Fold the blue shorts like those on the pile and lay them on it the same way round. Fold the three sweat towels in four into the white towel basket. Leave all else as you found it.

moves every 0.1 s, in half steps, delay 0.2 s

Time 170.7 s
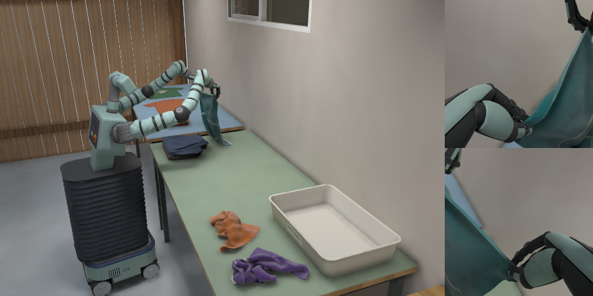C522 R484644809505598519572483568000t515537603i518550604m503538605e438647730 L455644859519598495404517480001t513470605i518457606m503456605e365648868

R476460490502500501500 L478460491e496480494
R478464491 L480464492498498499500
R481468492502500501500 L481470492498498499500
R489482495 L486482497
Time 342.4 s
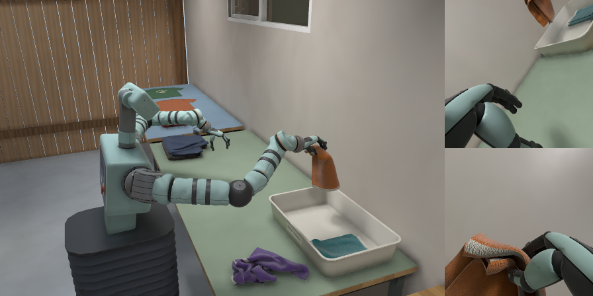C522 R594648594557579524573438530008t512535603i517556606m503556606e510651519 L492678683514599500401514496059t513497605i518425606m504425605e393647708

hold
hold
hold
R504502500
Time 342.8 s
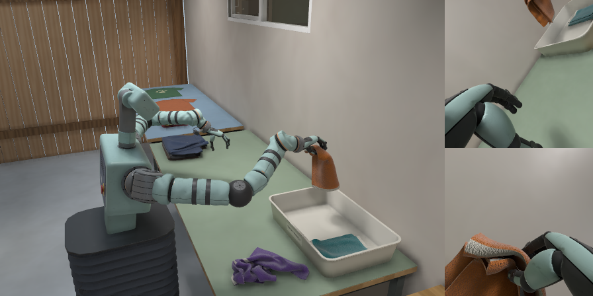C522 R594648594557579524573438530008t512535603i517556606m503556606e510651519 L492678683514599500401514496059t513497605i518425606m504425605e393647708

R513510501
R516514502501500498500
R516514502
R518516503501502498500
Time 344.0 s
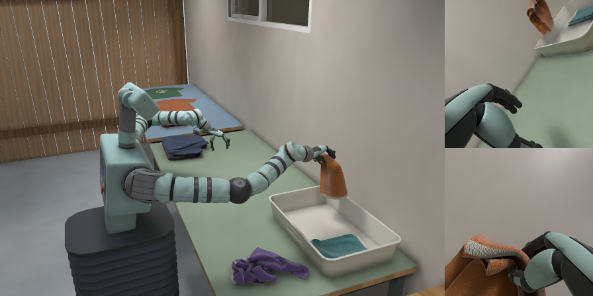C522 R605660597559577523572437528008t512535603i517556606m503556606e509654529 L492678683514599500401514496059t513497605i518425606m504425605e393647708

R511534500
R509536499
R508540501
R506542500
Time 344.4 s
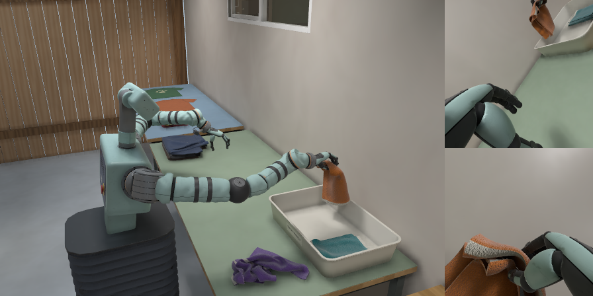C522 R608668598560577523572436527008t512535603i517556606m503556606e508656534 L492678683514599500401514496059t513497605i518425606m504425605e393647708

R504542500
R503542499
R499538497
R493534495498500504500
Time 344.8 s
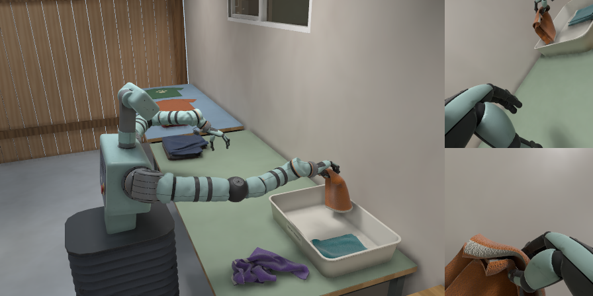C522 R611679599560577523572436527008t512535603i517556606m503556606e507659540 L492678683514599500401514496059t513497605i518425606m504425605e393647708

R484532491497500507500
R473528487496500509500
R464528483495500511500
R460528482497500512500
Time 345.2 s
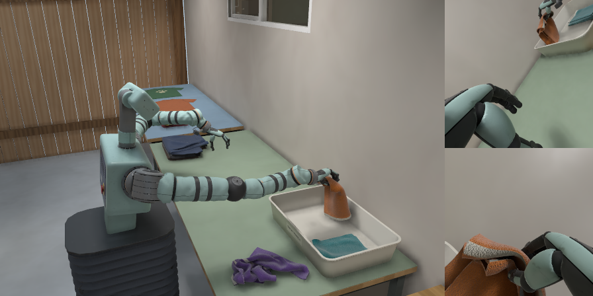C522 R610688599557579522573438528008t512535603i517556605m503556606e506661542 L492678683514599500401514496059t513497605i518425606m504425605e393647708

R462528482497500514500e501516461
R465528486494500515500
R468526487494500515500
R470528488494500515500
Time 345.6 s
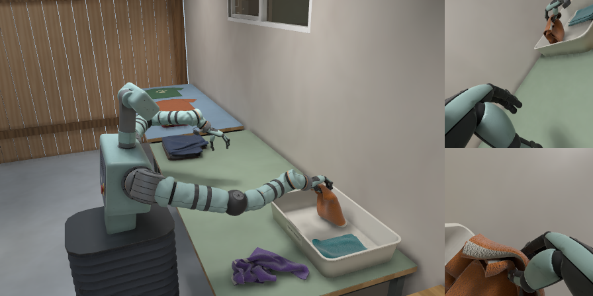C522 R603695595550584519579446530009t512534603i517555605m503556605e506668531 L492678683514599500401514496059t513497605i518425606m504425605e393647708

R470526488496500516500
R471526486496500516500
R472526489494500515500
R474526489493500517500
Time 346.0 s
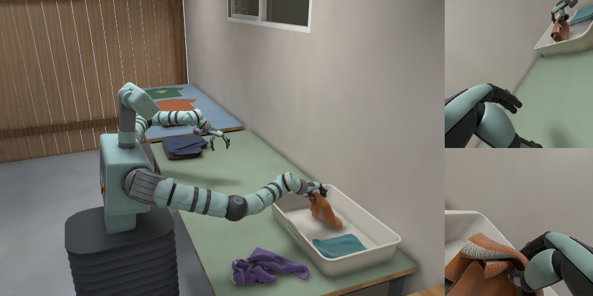C522 R596702593540590515584457532009t512534603i517555605m503555605e506670526 L492678683514599500401514496059t513497605i518425606m504425605e393647708

R476526490493500517500m501490496
R476524490496500516500t504527486
R478524491496500516500
R479522489494500515500
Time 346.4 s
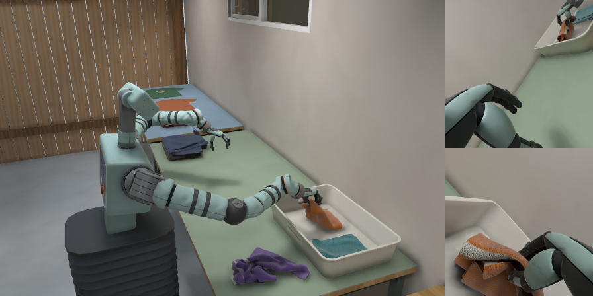C522 R590709590529595511589469534009t512533604i517554605m503554605e505672524 L492678683514599500401514496059t513497605i518425606m504425605e393647708

R478522491495500513500
R480522492497500512500
R482520491497500512500
R484518491495500511500
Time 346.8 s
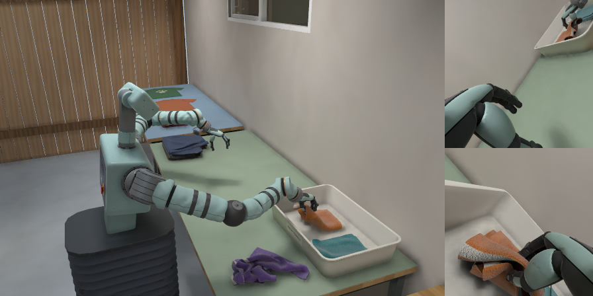C522 R586715588518598507592480535008t512532604i517553605m504554604e505673523 L492678683514599500401514496059t513497605i518425606m504425605e393647708

R485516494495500511500
R485514494496500509500
R487512495497500507500
R491506496
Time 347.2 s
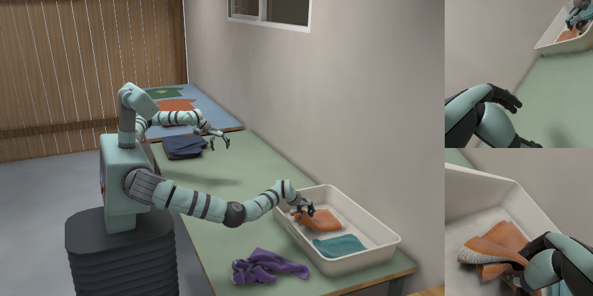C522 R582720587510599504593489535008t512532604i517553604m504553604e504674523 L492678683514599500401514496059t513497605i518425606m504425605e393647708

hold
hold
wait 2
R494500498499498502500
R491504494
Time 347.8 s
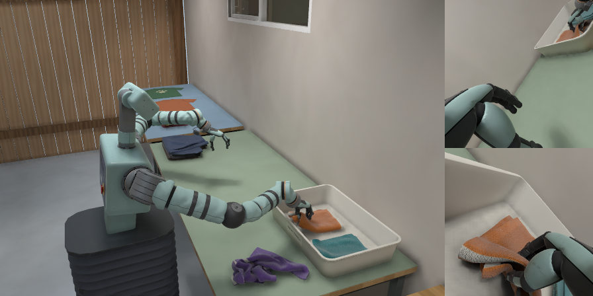C522 R580722586507600502593493535008t512532604i517552604m504553604e504675523 L492678683514599500401514496059t513497605i518425606m504425605e393647708

R490506494499500502500
R490504494t504529485
R493500495501500503500
hold
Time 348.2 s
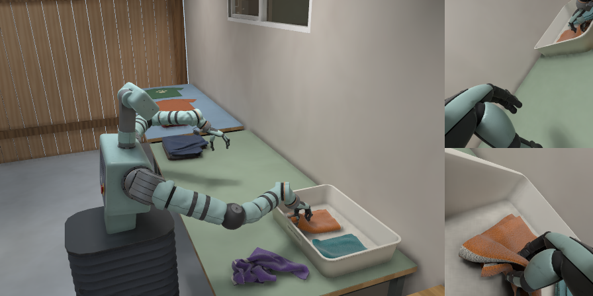C522 R579724586505600502593494536008t512532604i517552604m504553604e504675522 L492678683514599500401514496059t513497605i518425606m504425605e393647708

R496496498
hold
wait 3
R499496497
hold
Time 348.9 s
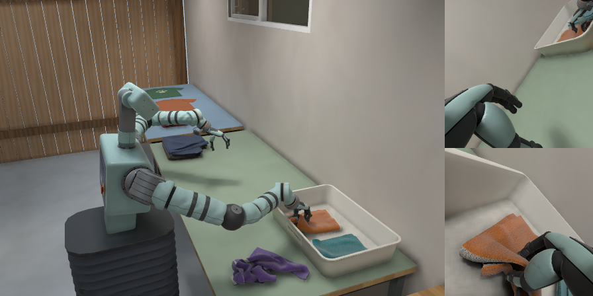C522 R579724585505600502593495536008t512532604i517552604m504553604e504676521 L492678683514599500401514496059t513497605i518425606m504425605e393647708

R499498497
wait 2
R495496496t504528485
Rt502516493i501493498m500499500
R494496498t501489501i501512502m500515502
R493496497t500470501i501526501m500522502
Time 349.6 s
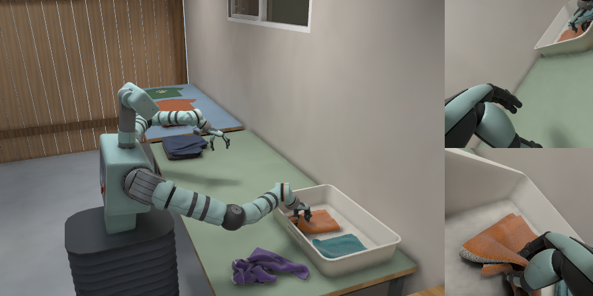C522 R578724585505600502593495536008t512532604i517552604m504553604e503676521 L492678683514599500401514496059t513497605i518425606m504425605e393647708

Rt500466500i500528500m500521501
R495496496t500471499m500517500
R494494498t500487498i500507499m500509499
R494494498t500497499e503494497
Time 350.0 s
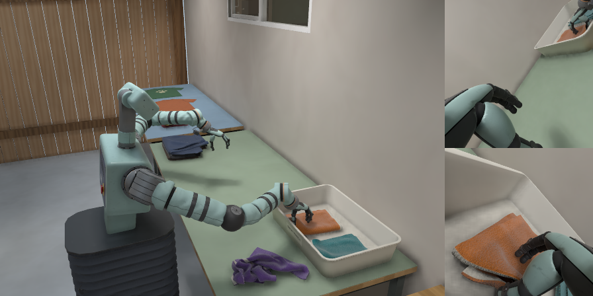C522 R578724585504600502593495536058t513505606i518577606m503574606e503676520 L492678683514599500401514496059t513497605i518425606m504425605e393647708

R493496497
hold
R495496496
R493496497
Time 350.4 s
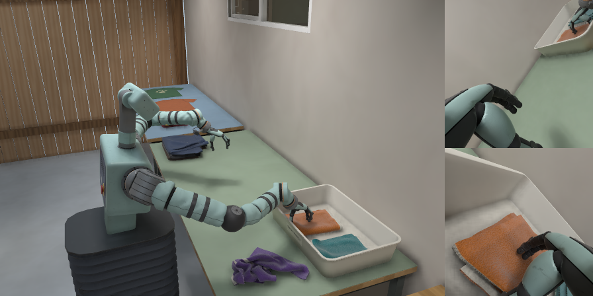C522 R577724585504600502593495536069t513498604i518580605m503580605e504676519 L492678683514599500401514496059t513497605i518425606m504425605e394647708

hold
R495496496
R495496496
R494496498
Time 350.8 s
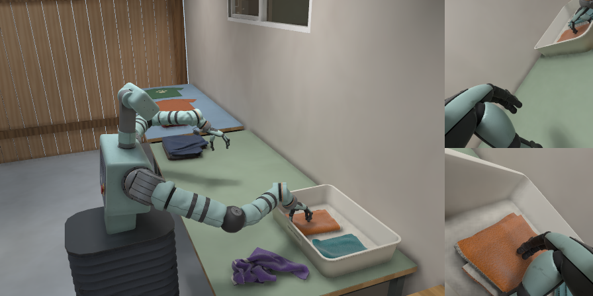C522 R576723584504600502593495536069t513498604i518580605m503580605e504676518 L492678683514599500401514496059t513497605i518425606m504425605e394647708

R494496498
R496494498
R498482499
R498466499
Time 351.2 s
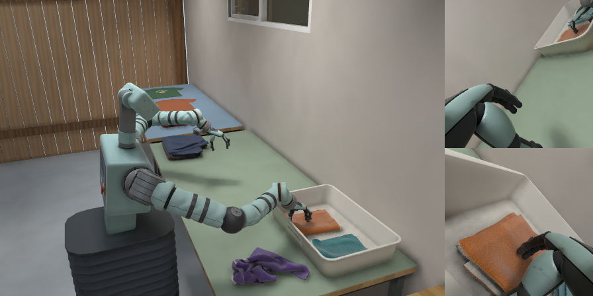C522 R575723584504600502593495536069t513498604i518580605m503580605e504676517 L492678683514599500401514496059t513497605i518425606m504425605e394647708

R497454497
R497446497
R498440499
R496438500
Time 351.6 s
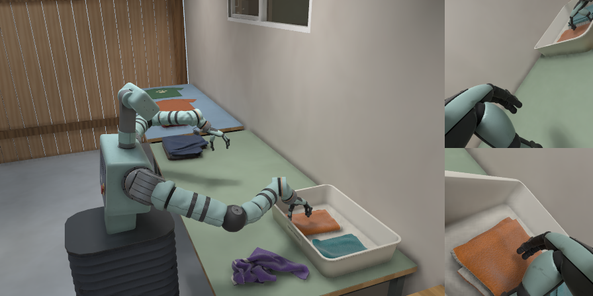C522 R575716584504600502593495536069t513498604i518580605m503580605e504674516 L492678683514599500401514496059t513497605i518425606m504425605e394647708

R494438498498500499500
R493438497
R490440498
R491444496
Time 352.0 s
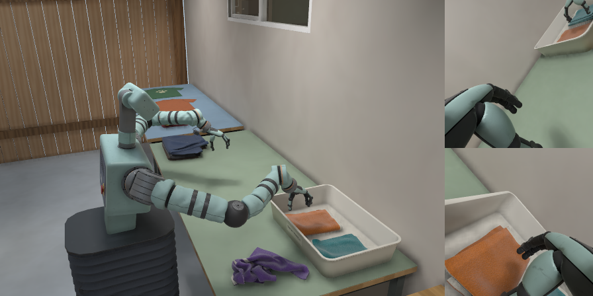C522 R575703584505600502593495536069t513498604i518580605m503580605e506668515 L492678683514599500401514496059t513497605i518425606m504425605e394647708

R491454496
R493462497
R494476498
hold
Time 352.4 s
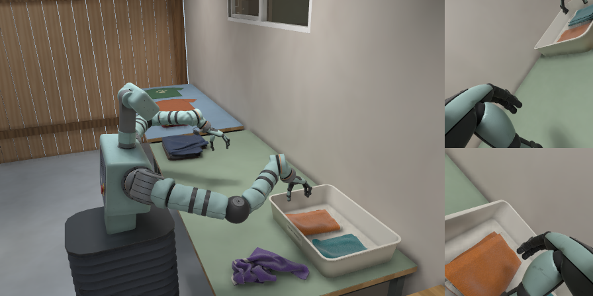C522 R573692584505600502593495536069t513498604i518580605m503580605e507664514 L492678683514599500401514496059t513497605i518425606m504425605e394647708

hold
hold
B500498500
B499491500
B498481500
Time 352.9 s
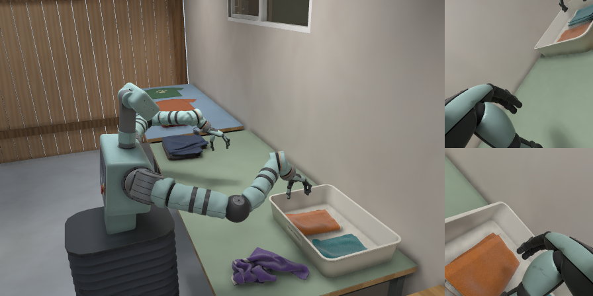C522 R573690584505600501593495536069t513498604i518580605m503580605e508662513 L492678683514599500401514496059t513497605i518425606m504425605e394647708

B497472501
B495464501
B494456501
B494448501
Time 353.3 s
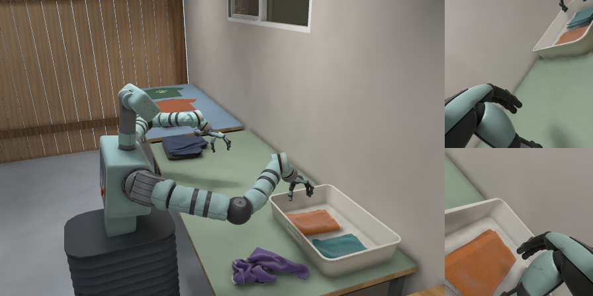C522 R575690577505600501593495536069t513498604i518580605m503580605e510662506 L494678677515599500401515496059t513497605i518425606m504425605e396647700

B494443501
B493439501
B492436501
B492434501
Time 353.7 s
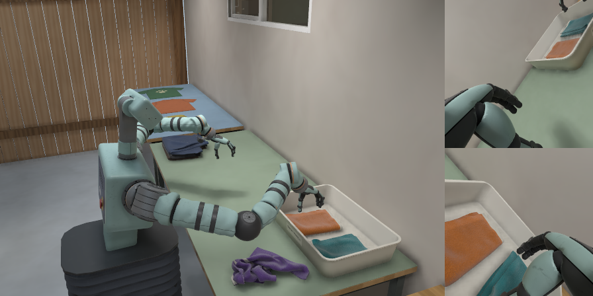C522 R580690555505600501593495537069t513498604i518580605m503580605e516662485 L499678654515599500401515496059t513497605i518425606m504425605e401647679

B492434501
B492435501
B493438501
B494442501
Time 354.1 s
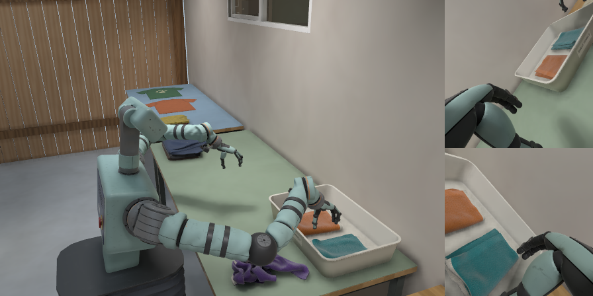C522 R588690527505600502593495537069t513498604i518580605m503580605e524662457 L507678626514599500401514496059t513497605i518425606m504425605e408647650

B494447501
B494454501
B495462501
B497470500
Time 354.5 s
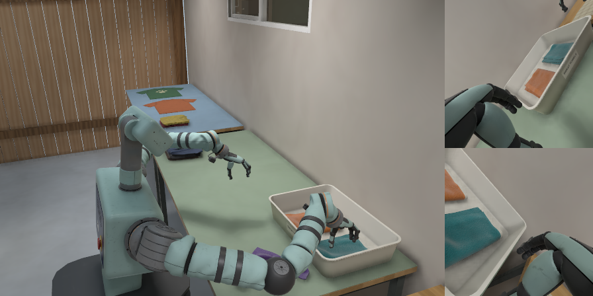C522 R596691502505600502593495537069t513498604i518580605m503580605e531662432 L514678601514599501401514495059t513497605i518425606m504425605e415647625

B498479500
B498488500
hold
hold
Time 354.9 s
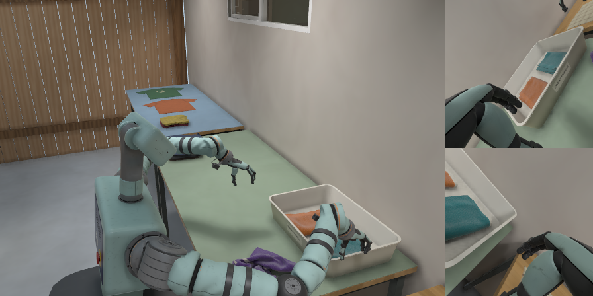C522 R600690489505600502593495537069t513498604i518580605m503580605e535662419 L518678587514599501401514495059t513497605i518425606m504425605e419647611

hold
hold
hold
hold
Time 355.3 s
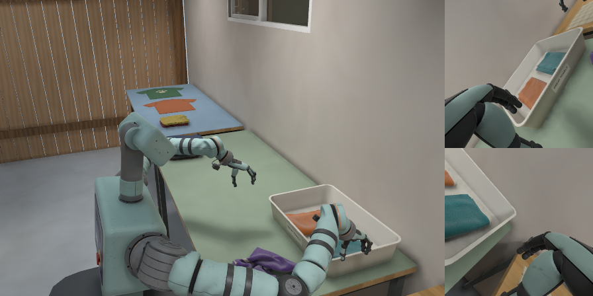C522 R600690489505600501593495537069t513498604i518580605m503580605e535662418 L518678587514599500401514495059t513497605i518425606m504425605e419647610

hold
hold
hold
R492494499t500506500i500494500m500495500 L500500489500496500500t500497500i500503500m500503500
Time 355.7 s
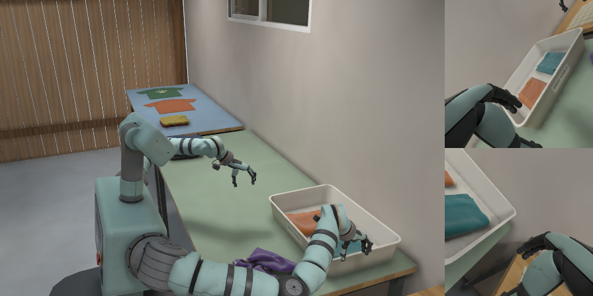C522 R600690488505600502593495537069t513498604i518580605m503580605e535662418 L518678587514599501401514495059t513497605i518425606m504425605e419647610

R488492497500498500500 L505500478499492502500t500493500i500504500
R484492498t500506500i500494500m500495500 L507500473499490502500t500499500i500501500m500502500
R482492497500498500500t500502500i500499500m500499500 L508504471499488502500t500496500i500503500m500502500
R481490499500498500500t500508500i500495500m500497500 L508504471499486502500t500501500i500500499m500501500
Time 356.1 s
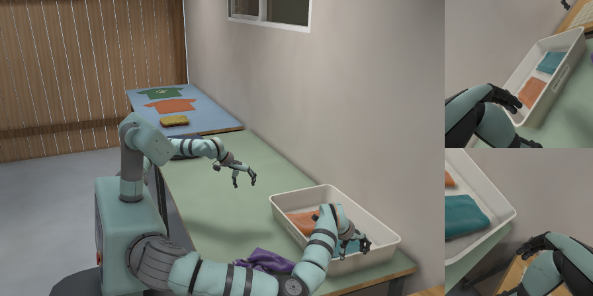C522 R598690489505600502592495538062t513502604i518576605m503577605e535662417 L518679585514599501401514492055t513494605i518427606m504426605e421648610

R481490499500496500500t500502500i500498500 L506506468499486502500
R478490500t500505500i500496500m500498500 L509508467501484503500i500499500
R477490499500498500500t500498500i500501500m500498500 L510508465501484503500
R477490499502496501500m500499500 L510512465499484502500
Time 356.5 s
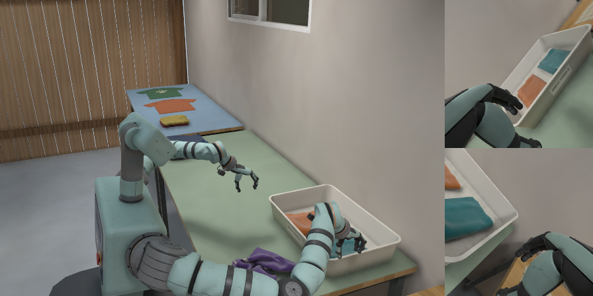C522 R595688488505600502592495540052t513508604i518572605m504574605e535662415 L521680578512599501402512482052t513493605i518428605m504428605e427650610

R476492501502496501500t500498500 L510514465499482502500
R476492501500496500500 L510514465499482502500
R476492501 L508516464498482504500
R473492502500496500500 L509518467498480504500
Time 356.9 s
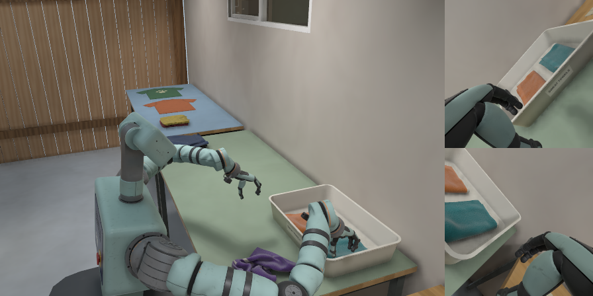C522 R590687489505600502591494542053t513506604i518572605m504573605e535662412 L523684571510599503405510469053t513493605i518427605m504428605e437652607

R473494502499496502500 L509520467499480502500
R473494502499496502500 L509522467499480502500
R472494504500496500500 L510522470498480504500
R473494502500496500500 L509522471498482504500
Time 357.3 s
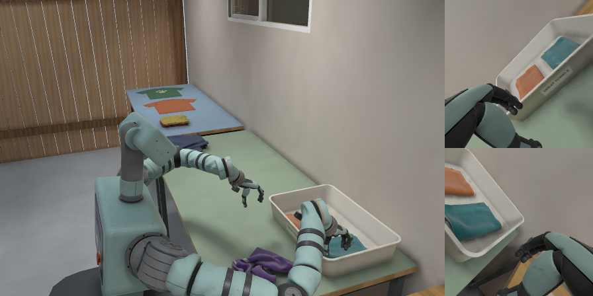C522 R585686489505600502589495544054t513506604i518573605m504573605e534662411 L526688564507600503411508455053t513493605i518427605m504428605e447655603

R473494502500496500500 L509524473498482504500
R472496506502496501500 L507528473498484504500
R472496506500494500500 L509530473497484503500
R472496504 L511534474497484503500
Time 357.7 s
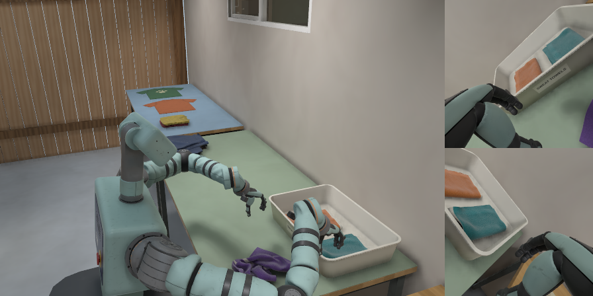C522 R579685490505600502588495547054t513506604i518573605m504573605e534662409 L528694558504600503418504442053t513493605i518427605m504428605e456657598

R474496505499496502500 L509536473497486503500
R474498505499494502500 L508538475497486503500
R474500505499494502500 L506538479497486501500
R474500505499496502500 L505538483497486501500
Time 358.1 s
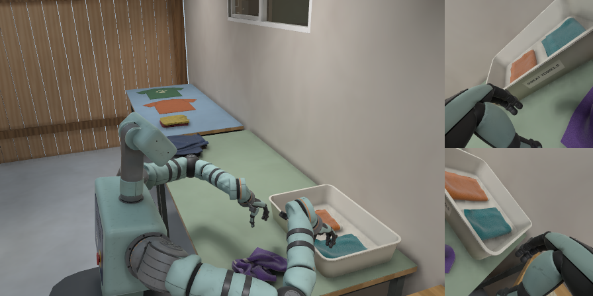C522 R573685491504600502586495550054t513506604i518573605m504573605e534662408 L531703552501600500426501433053t513493605i518427605m504428605e463661592

R475500507499496502500 L506538485497486503500
R477502508499494502500 L503536488497486503500
R478504506499494502500 L501534492497488501500
R478506506499496502500 L500532496499492502500
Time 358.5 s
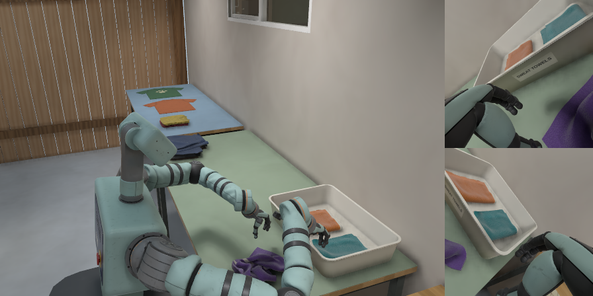C522 R568686492503600502584496554054t513506604i518573605m504573605e534662408 L533712547499600498434498425053t513493605i518427605m504428605e468665587

R478506506499496502500 L498532499499494502500
R480504507499496502500 L498530499500496500500
R480504507499496502500 L498528499
R483504506499496502500 L497526501
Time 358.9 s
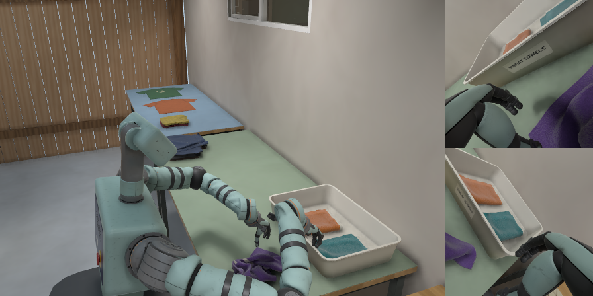C522 R564688494502600501582498557054t513506604i518573605m504573605e534663408 L533720546497600497440496420053t513493605i518427605m504428605e469670584

R483504504499496502500 L496524500500498500500
R485502505 L496522498
R487502506499498502500 L498518499
L497508501
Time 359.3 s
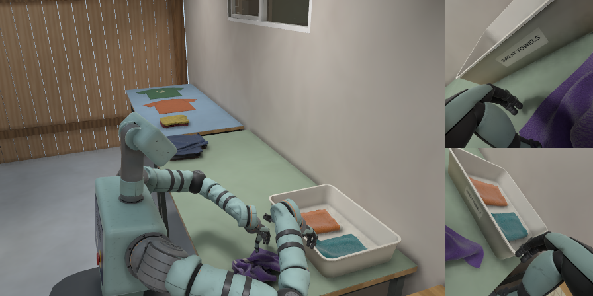C522 R560690495500600500581499559054t513506604i518573605m504573605e533664409 L533727546497600497441496419053t513493605i518427605m504428605e468673582

R496498500 L498500499
hold
hold
hold
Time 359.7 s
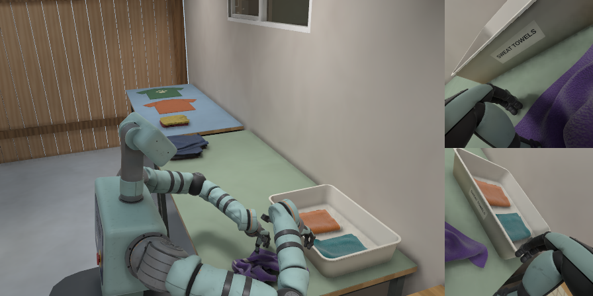C522 R559690496500600500580500560054t513506604i518573605m504573605e533664409 L533730546497600497441496419053t513493605i518427605m504428605e468675582

hold
R497496501
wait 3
L497500501
L497506501
L498506499
R499498502 L496506498m500499500
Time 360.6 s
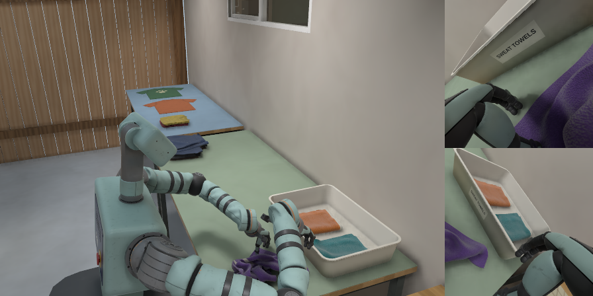C522 R558690496500600500580500560054t513506604i518573605m504573605e534664409 L533730546497600497441496419053t513494605i518427605m504428605e468675582

hold
L498504499
hold
hold
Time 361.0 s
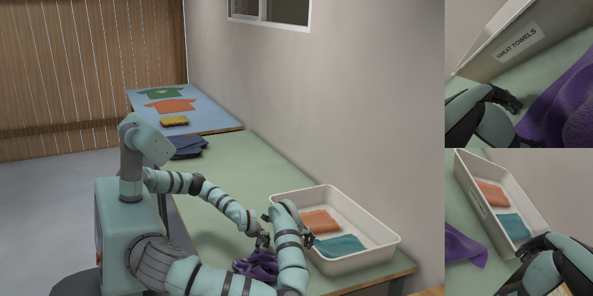C522 R559690496500600500580500560054t513506604i518573605m504573605e534664410 L533730546498600497441496419054t512494605i517427605m503428605e468675582

Lt500496500i500505500m500505500
L497502501
hold
L496502498t500496500i500505500m500505500
Lt500496500m500505500
Lt501496500i500505500
Lt501495500i500505500m500505500
